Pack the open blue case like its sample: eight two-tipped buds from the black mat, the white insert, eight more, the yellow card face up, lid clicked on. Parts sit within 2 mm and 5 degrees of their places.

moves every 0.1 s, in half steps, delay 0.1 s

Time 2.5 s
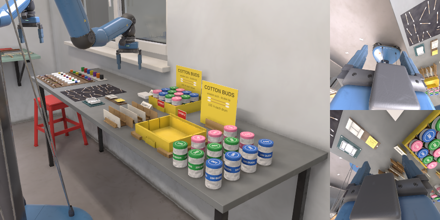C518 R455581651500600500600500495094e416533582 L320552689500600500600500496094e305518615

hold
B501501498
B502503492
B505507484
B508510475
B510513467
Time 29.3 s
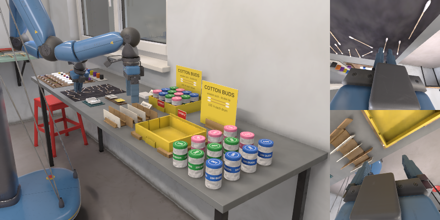C518 R468590550500600500528500404094e390542564 L372622699474591533422500438012e311547672

L500512500
L502508499
hold
L500500500
hold
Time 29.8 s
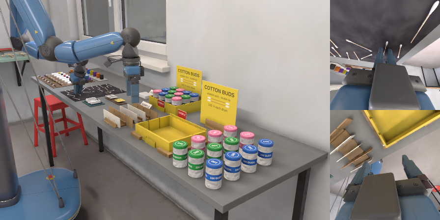C518 R468590550500600500528500404094e390542564 L372625700474590534422500438012e312548672

hold
L500500500500498500487
hold
hold
hold
hold
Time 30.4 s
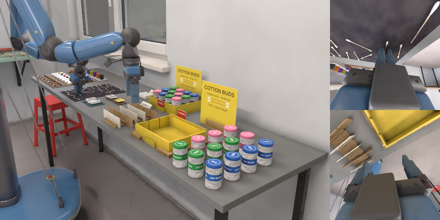C518 R468590550500600500528500404094e390542564 L372625700473590533422500437002e312548672

hold
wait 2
L500490500
L501482496
L511472484
L524466467500502500500
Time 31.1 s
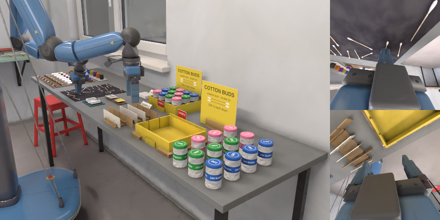C518 R468590550500600500528500404094e390542564 L372623699473590533422500437001e311547672

L540474447
L554486430500502500500
L559494419
L563498414498502499500
L566500411498504499500
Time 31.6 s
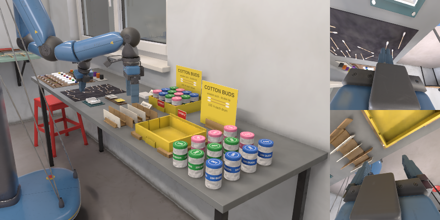C518 R468590550500600500528500404094e390542564 L383618684474590534421501439001e321549675

L565502415
L558504423498502499500
L548506437
L531508457
L518506474
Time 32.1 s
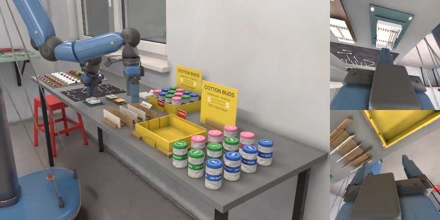C518 R468590550500600500528500404094e390542564 L400619662475590535419500441001e341548669

L508504488
L502500499500502500500
L499500502
hold
hold
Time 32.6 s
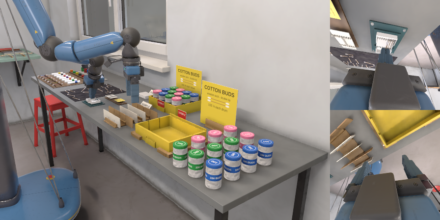C518 R468590550500600500528500404094e390542564 L402620658475591535419500442001e344547667

L500504500
L500510500
L500514500500498500500
L500514500
L500510500
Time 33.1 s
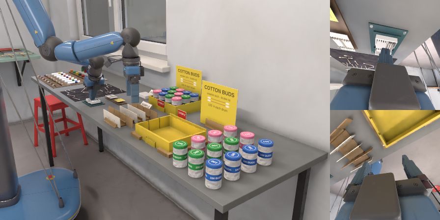C518 R468590550500600500528500404094e390542564 L402622658475590534419500441001e345547667

L500506500
hold
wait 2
L500500500500500500512
hold
hold
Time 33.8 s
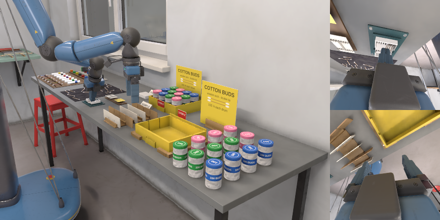C518 R468590550500600500528500404094e390542564 L402623658475590534419500441001e346547666

hold
hold
hold
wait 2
L500486500
L497474503
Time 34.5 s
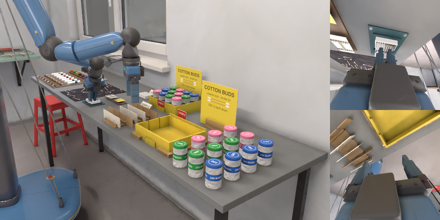C518 R468590550500600500528500404094e390542564 L402623658475590534419500441012e346547666

L483476514500498500500
L469486528500492500500
L447494545500488500500
L431496559500484500500
L420498568500482500500
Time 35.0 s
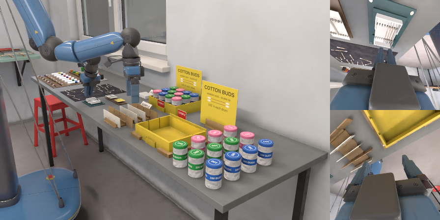C518 R468590550500600500528500404094e390542564 L393618666473591532424500436012e337548670

L417498571500482500500
L419500572502482501500
L421502571502482501500
L428510562502482501500
L439516551502486501500
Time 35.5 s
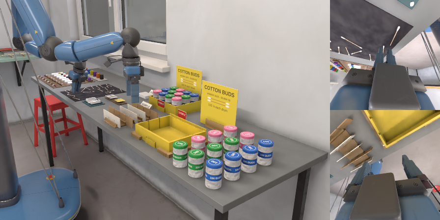C518 R468590550500600500528500404094e390542564 L371619686468591527436500423012e314548675

L458518536500492500500
L477520520500494500500
L491520510
L499518502
L502512501
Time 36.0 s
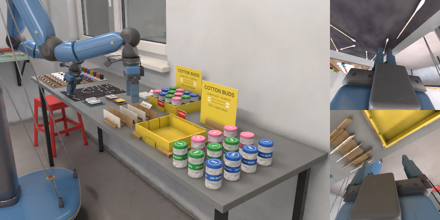C518 R468590550500600500528500404094e390542564 L363624693466591524442500419012e307547672

L500506500
hold
hold
hold
L500500500500500500487
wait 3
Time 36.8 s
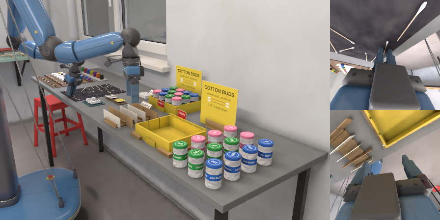C518 R468590550500600500528500404094e390542564 L363625693466591525442500419012e308547672

hold
hold
hold
hold
L500492500
L503482497
